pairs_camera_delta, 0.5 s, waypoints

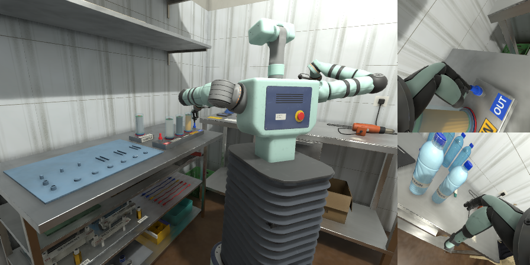R 724 -226 1223, -3 96 27, 65 -18 74, 81, tips 13 -10 103, 18 89 104, 3 90 105. L -34 -83 1443, -3 96 27, 61 23 -76, 0, tips 18 -37 68, 15 -38 104, 5 -37 63. Base. Camera 393, 3 -96 -26

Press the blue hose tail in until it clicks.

R: position x=+0 y=-1 z=+1 | L: position x=+6 y=-56 z=-33 rotation rx=-0.5 ry=+0.0 rz=+0.0 thumb thumb_x=+0 thumb_y=-1 thumb_z=+0 index index_x=+0 index_y=-3 index_z=+1 middle middle_x=+0 middle_y=+0 middle_z=+0 | base forward=+0 left=+0 turn_left=+0.0
